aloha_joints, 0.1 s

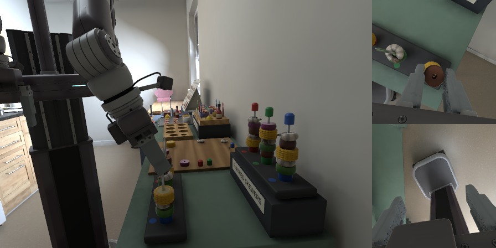R joints -17 7 34 123 0 16 32, 309 -115 230, 0 0 -100, -26 -97 0, 94. L joints -15 64 10 61 -32 50 -67, 582 140 154, 9 40 -91, 97 -25 -1, 30. Torso joints 887. Base. Camera 921 -23 317, -81 55 -23, 57 82 -4
[-0.268, 1.121, 0.179, 1.069, -0.559, 0.875, -1.173, 0.32, -0.292, 0.127, 0.586, 2.150, 0.000, 0.278, 0.553, 1.00, 0.887, 0.000, 0.000, 0.000]

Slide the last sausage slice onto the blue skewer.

[-0.269, 1.182, 0.187, 1.032, -0.574, 0.846, -1.148, 0.28, -0.291, 0.127, 0.586, 2.150, 0.000, 0.278, 0.552, 1.00, 0.887, 0.000, 0.000, 0.000]
